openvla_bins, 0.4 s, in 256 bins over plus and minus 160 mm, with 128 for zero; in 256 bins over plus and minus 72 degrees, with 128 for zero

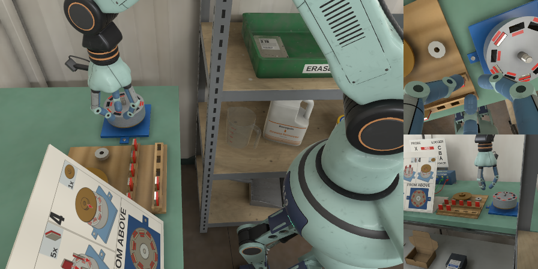R -201 -54 708, -2 69 73, 72 -50 49, 23, tips 0 -19 147, 17 10 147, -17 10 146. Base. Camera 584, 4 -69 -72

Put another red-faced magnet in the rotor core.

158 161 102 129 79 78 40 128 128 128 128 128 128 128 128 128 128 128 128
